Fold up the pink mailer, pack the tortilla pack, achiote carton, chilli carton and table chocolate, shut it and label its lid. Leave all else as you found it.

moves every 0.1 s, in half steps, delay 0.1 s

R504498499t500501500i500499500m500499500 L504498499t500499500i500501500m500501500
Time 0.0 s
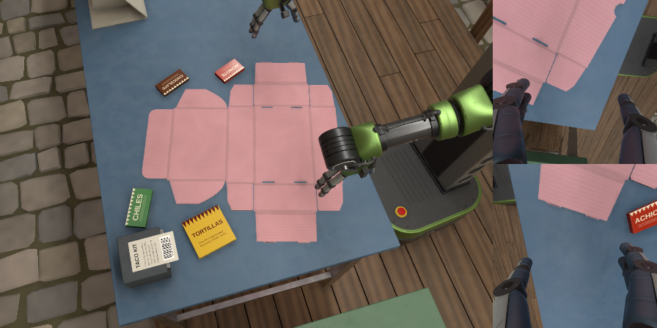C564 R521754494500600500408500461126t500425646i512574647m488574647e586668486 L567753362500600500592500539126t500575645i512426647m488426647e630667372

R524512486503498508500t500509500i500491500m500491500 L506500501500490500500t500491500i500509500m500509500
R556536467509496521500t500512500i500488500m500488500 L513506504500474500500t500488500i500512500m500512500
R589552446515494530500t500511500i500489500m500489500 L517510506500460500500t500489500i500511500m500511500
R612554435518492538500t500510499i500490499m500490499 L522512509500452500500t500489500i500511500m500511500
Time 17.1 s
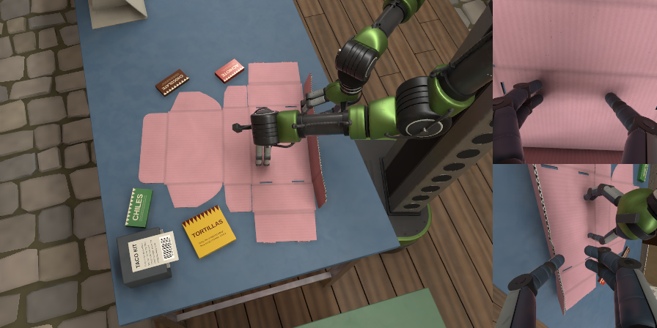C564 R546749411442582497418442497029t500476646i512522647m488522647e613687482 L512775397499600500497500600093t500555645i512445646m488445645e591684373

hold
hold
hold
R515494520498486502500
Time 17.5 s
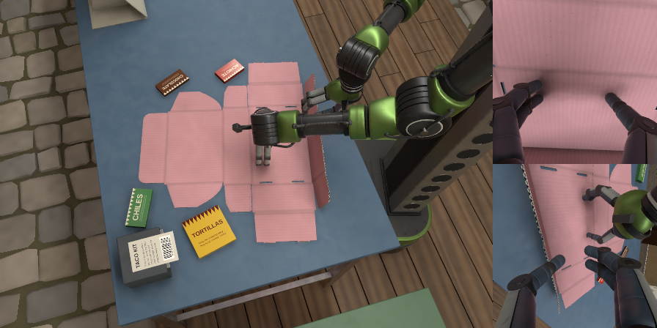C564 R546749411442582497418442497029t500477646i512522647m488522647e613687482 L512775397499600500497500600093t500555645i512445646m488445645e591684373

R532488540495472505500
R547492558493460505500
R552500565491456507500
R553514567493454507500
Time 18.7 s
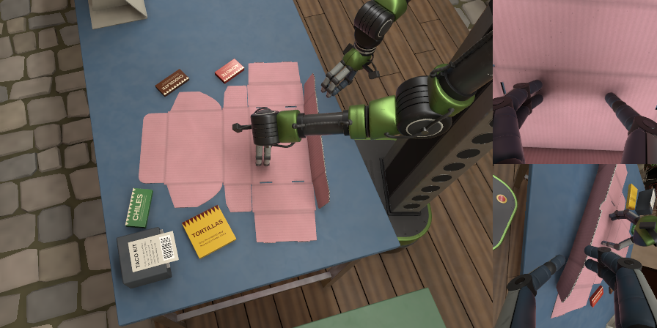C564 R563758437452574454442433453029t500477646i512522647m488522647e644678504 L512775397499600500497500600093t500555645i512445646m488445645e591684373

R490548570499452508500
R482546571501452508500
R470542569501454508500
R440528560503466504500
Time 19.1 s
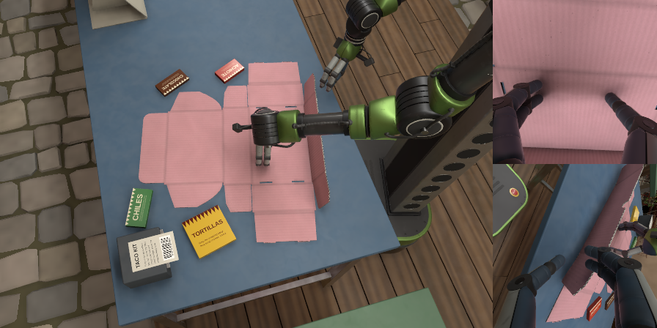C564 R562766448462572442459430441029t500477646i512522647m488522647e650678490 L512775397499600500497500600093t500555645i512445646m488445645e591684373

R411514544502478502500
R385502517502478502500
R378494496502472500500
R397492471504468499500
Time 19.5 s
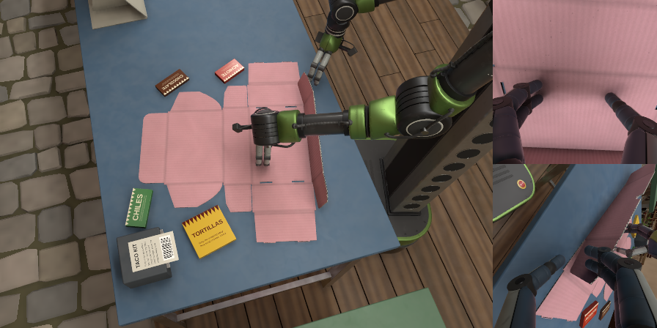C564 R548768454470571437470430435028t500477646i512522647m488522647e636684482 L512775397499600500497500600093t500555645i512445646m488445645e591684373

R422490453506466499500
R445490442506468499500m500501500
R456490438506468499500
R468492438504468497500m500502500
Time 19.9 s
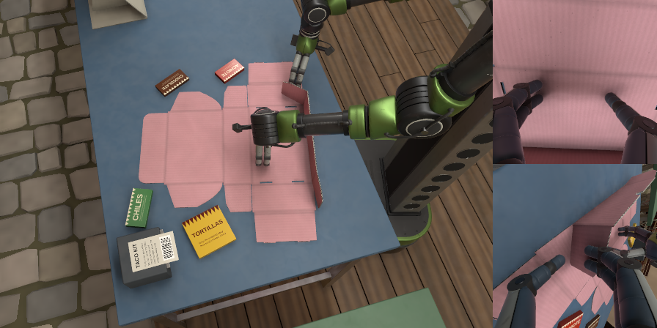C564 R536767447483573434482432429028t500477646i512522647m488521646e622686482 L512775397499600500497500600093t500555645i512445646m488445645e591684373

R479494438502468498500
R489496439502468500500
R493498440500468500500
R501498441500464500500i500503501
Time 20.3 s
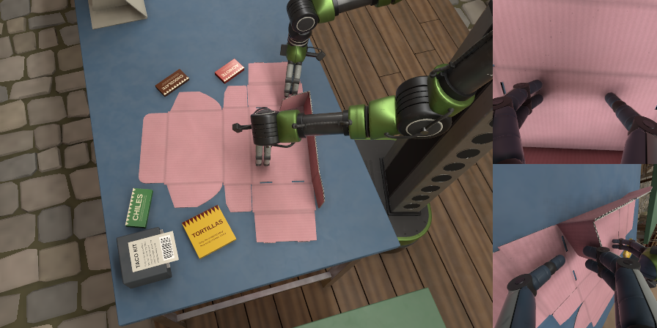C564 R533766438495574433495433426028t500477646i512520646m488523646e614687481 L512775397499600500497500600093t500555645i512445646m488445645e591684373

R508498446500464500500
R505498477500484500500i500503500
R496502511500510500500i500503500
R494502539500528500500
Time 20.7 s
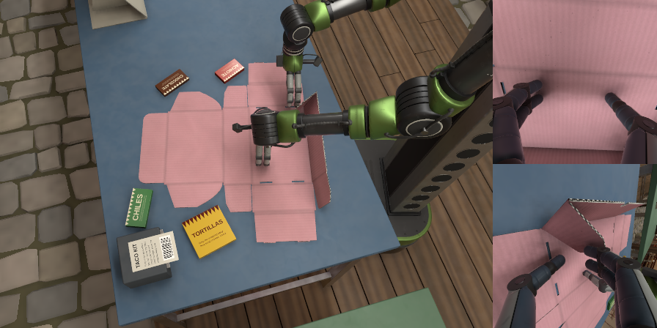C564 R534765431505574433506433426028t500477646i512522646m488523646e611687480 L512775397499600500497500600093t500555645i512445646m488445645e591684373

R498504551500534500500
R502504556500532500500
R507504558500532500500
R515506558498532500500
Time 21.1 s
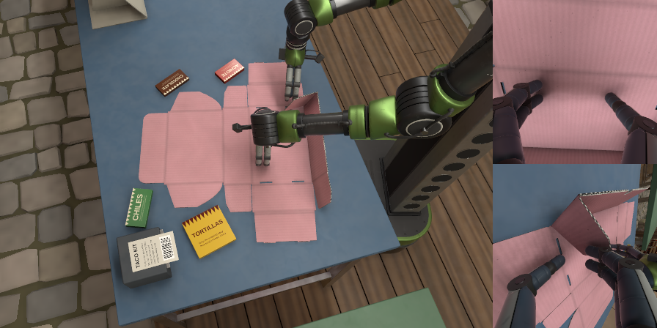C564 R533766439493574433493433426029t500477646i512524647m488523646e616687482 L512775397499600500497500600093t500555645i512445646m488445645e591684373

R525506559496532501500i500500501
R533508560496532501500i500499500
R529508558496530501500
R489502550503522504500
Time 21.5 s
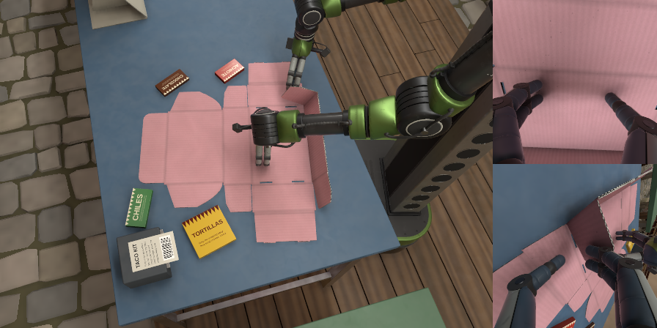C564 R537767449481573434480431430029t500477646i512524647m488523646e626686482 L512775397499600500497500600093t500555645i512445646m488445645e591684373

R441494537511512504500i500499500
R402490523517506504500
R383490514518502501500
R375490503518498499500
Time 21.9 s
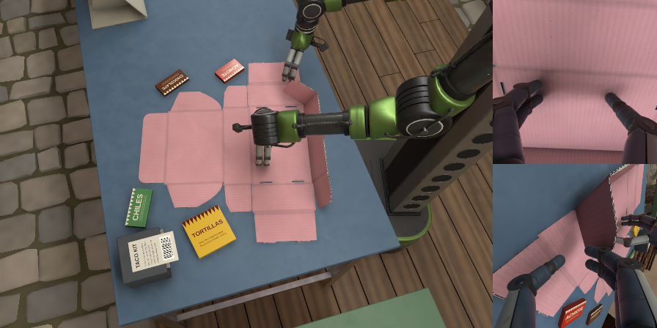C564 R528766455475575439476434428029t500477646i512523647m488523646e618687481 L512775397499600500497500600093t500555645i512445646m488445645e591684373

R374492495516496498500
R373494489513494494500
R375496488509494493500
R374494493505492491500
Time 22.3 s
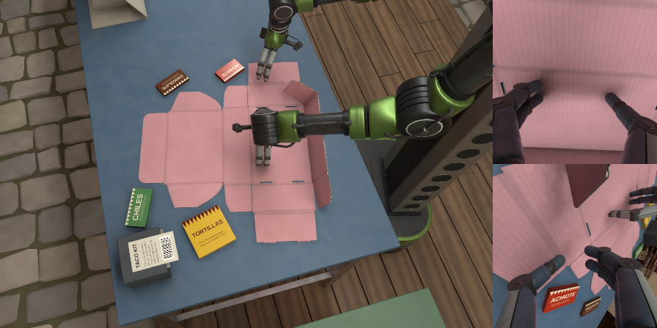C564 R509765454478580445477441423029t500477646i512522647m488523646e596685479 L512775397499600500497500600093t500555645i512445646m488445645e591684373

R380494498500492490500
R413494501
R452496501
hold
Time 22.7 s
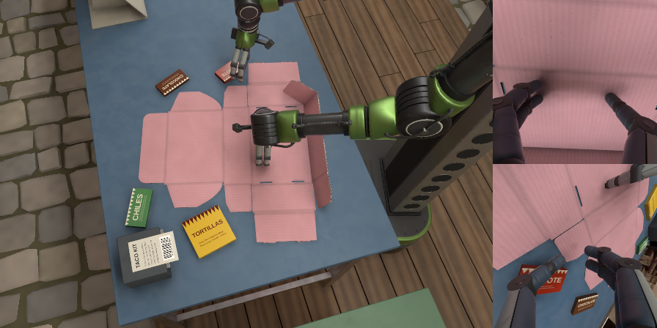C564 R491765454484582445477442422029t500477646i512522647m488523646e576680478 L512775397499600500497500600093t500555645i512445646m488445645e591684373

hold
hold
hold
hold
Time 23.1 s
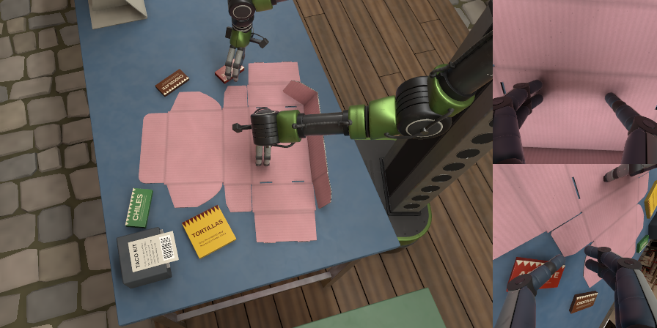C564 R490765454484582445477442422029t500477646i512522647m488523646e576679478 L512775397499600500497500600093t500555645i512445646m488445645e591684373

hold
hold
R500502498
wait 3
R500526498
R501548496
R501552492
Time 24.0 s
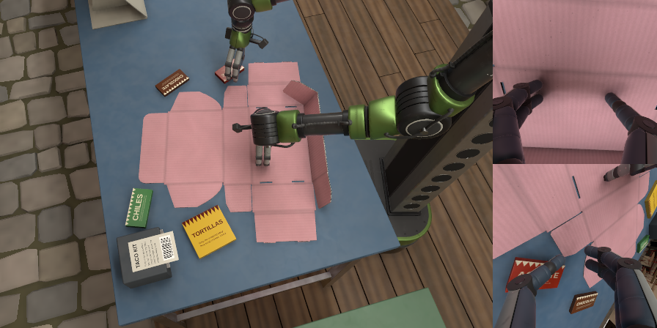C564 R490767454484582445477442422029t500477646i512522647m488523646e574678477 L512775397499600500497500600093t500555645i512445646m488445645e591684373

R502540490
R502522486
R503512481
R501504480
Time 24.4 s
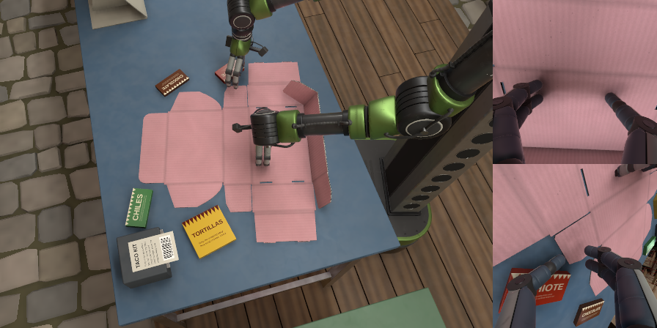C564 R491773452484582445477442422029t500477646i512522647m488523646e571677476 L512775397499600500497500600093t500555645i512445646m488445645e591684373

R501502478
hold
hold
hold
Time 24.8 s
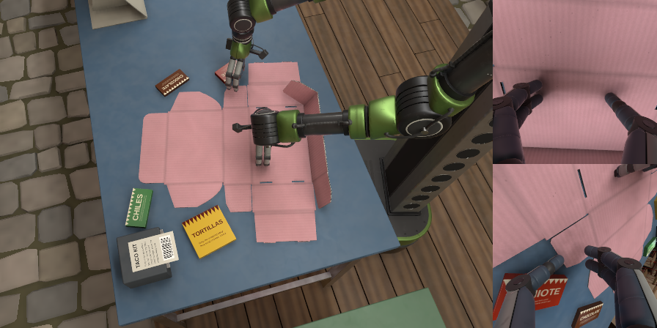C564 R490773450484582445477443421031t500475646i512522647m488523646e571677476 L512775397499600500497500600093t500554645i512444646m488444645e591684373

Rt500503500
R501502492
R501498494t500504500
R501492494
R503488491t500506499
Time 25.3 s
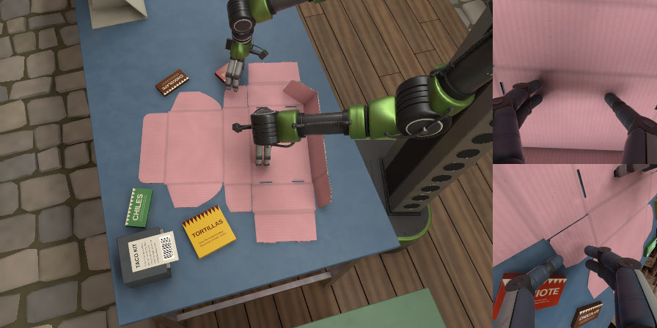C564 R490772450484582446477443421032t500473646i512522647m488523646e571677476 L512775397499600500497500600093t500554645i512444646m488444645e591684373

R503482491
R502478490t500508498
R502476488t500509498
R502474486
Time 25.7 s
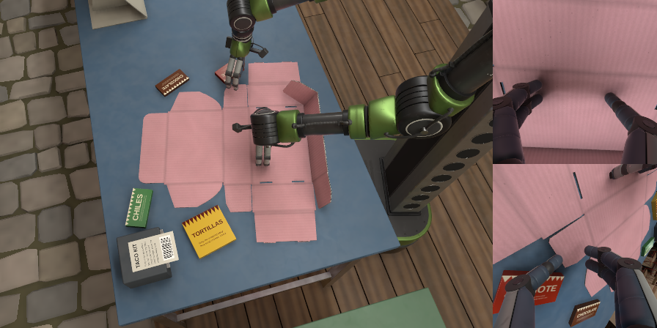C564 R490769450484582446477443421032t500473646i512522647m488523646e574678476 L512775397499600500497500600093t500554645i512444646m488444645e591684373

R503472481t500510498
R503468477
R504464471t500511497
R503462463
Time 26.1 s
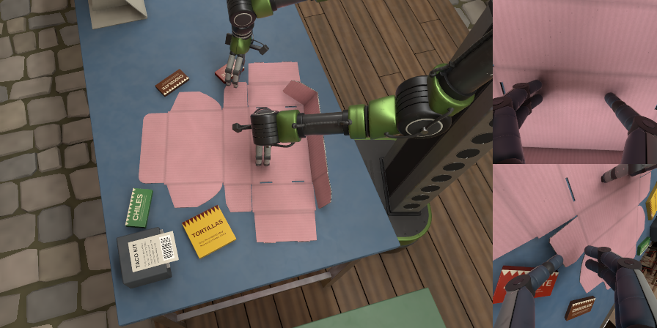C564 R490764449484582446477443421031t500474646i512522647m488523646e576679476 L512775397499600500497500600093t500554645i512444646m488444645e591684373

R503462455t500510497
R504464447
R502466447t500505499
R502476459t500501501
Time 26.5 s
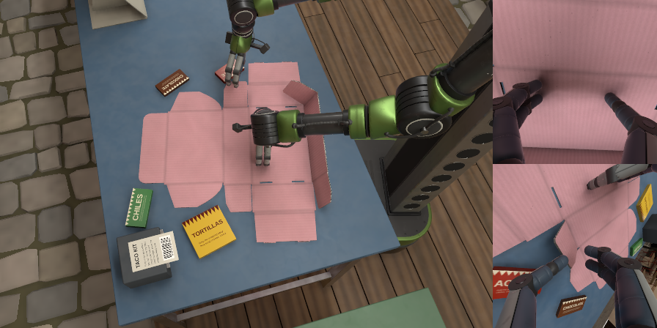C564 R491758443484582446477443421022t500484643i512522647m488523646e578680474 L512775397499600500497500600093t500554645i512444646m488444645e591684373

R500488476t500498502
Rt500496502
Rt500495502
Rt500494502
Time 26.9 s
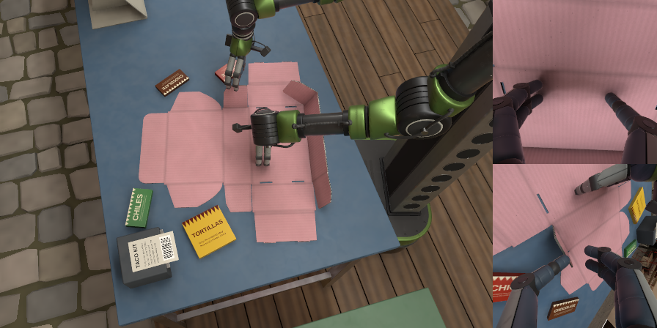C564 R491755439484582445477443421022t500483644i512522647m488523646e578680473 L512775397499600500497500600093t500555645i512445646m488445645e591684373

Rt500494502
Rt500494502
Rt500493502
hold
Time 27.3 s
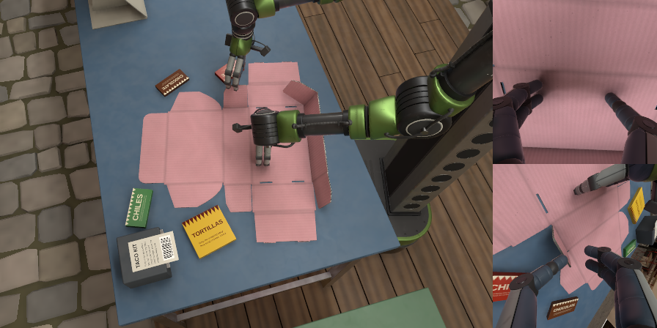C564 R491755439484582445477443421025t500480645i512522647m488523646e578680473 L512775397499600500497500600093t500555645i512445646m488445645e591684373

Rt500493502
hold
Rt500494501
Rt500494501
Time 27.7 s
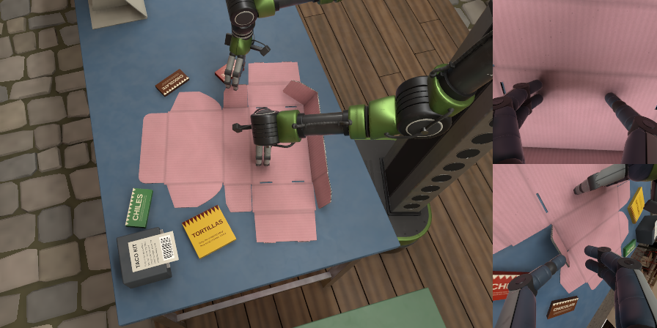C564 R491755439484582445477443421028t500478645i512522647m488523646e578680473 L512775397499600500497500600093t500555645i512444646m488445645e591684373

hold
hold
hold
R502508526
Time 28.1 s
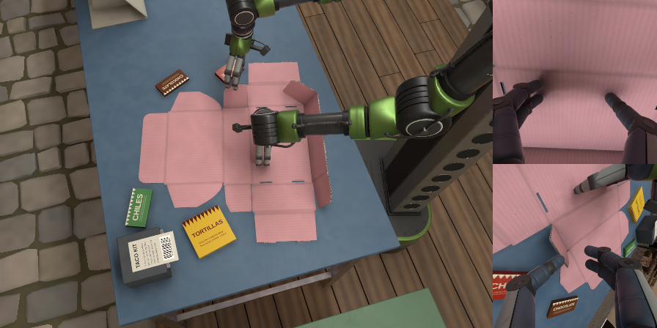C564 R491755439483582445477443421030t500476645i512522647m488523646e578680473 L512775397499600500497500600093t500555645i512444646m488445645e591684373

R500510555
R497528573
R495544576t500501500
R496568557t500504499
